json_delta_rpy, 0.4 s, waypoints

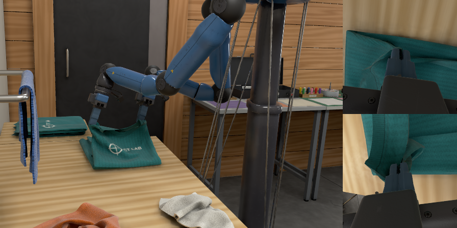R 383 -135 955, 20 45 -87, 41 -84 -34, 3. L 578 -60 955, 26 25 -93, 34 -93 -15, 4. Base. Camera 258 1535 1384, -1 -97 -23, -100 0 4

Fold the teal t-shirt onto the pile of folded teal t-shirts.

{"right": {"position": {"x": -0.5, "y": 0.4, "z": 0.4}, "rotation": {"roll": -0.2, "pitch": 0.0, "yaw": 0.0}, "grip": 0.01}, "left": {"position": {"x": -0.7, "y": 0.5, "z": 0.9}, "rotation": {"roll": -0.2, "pitch": -0.1, "yaw": 0.0}, "grip": 0.02}, "base": {"forward": 0.0, "left": 0.1, "turn_left": 0.0}}
